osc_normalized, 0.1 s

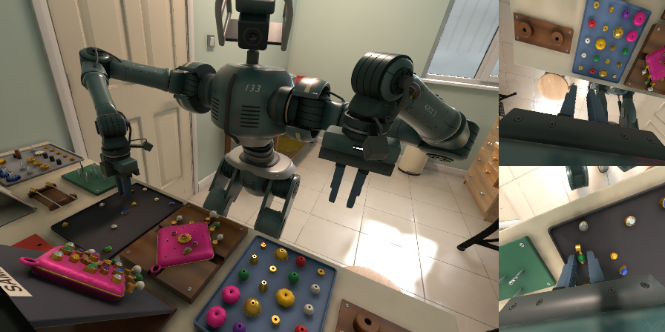R 399 -194 19, 0 0 -100, 7 100 0, 21. L 333 385 210, -1 -1 -100, 7 -100 1, 20. Base. Camera 740 411 451, -78 -43 -46, -51 86 7

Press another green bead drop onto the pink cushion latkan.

[0.000, 0.000, 0.000, 0.000, 0.000, 0.000, 1.00, 0.000, 0.000, 0.000, 0.000, 0.000, 0.000, 0.64, 0.000, 0.000, 0.000]
